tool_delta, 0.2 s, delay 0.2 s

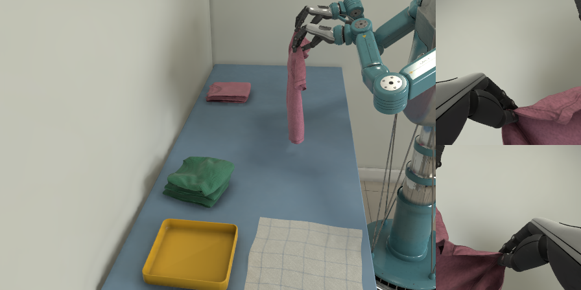R 295 519 1719, -67 74 0, -74 -67 1, 0, tips 16 40 125, 22 53 126, 4 45 124. L 255 518 1494, -64 74 21, 70 67 -23, 0, tips 14 -39 125, 22 -48 125, 4 -49 126. Base. Camera 966, -2 52 86, 100 4 0

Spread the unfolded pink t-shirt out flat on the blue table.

R491520514498500500501t504536481i496474487m502492494 L492479516501501501501t506463481i495524487m501513493
